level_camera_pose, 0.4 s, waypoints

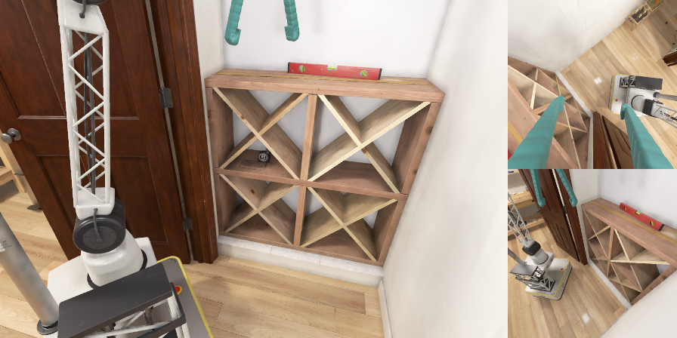R 31 81 920, 0 100 0, -87 0 -50, 190. Camera 1447, 0 51 86, 100 0 0
R508520480500600500413500450190

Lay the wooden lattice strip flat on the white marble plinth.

R508521483500600500415500448150
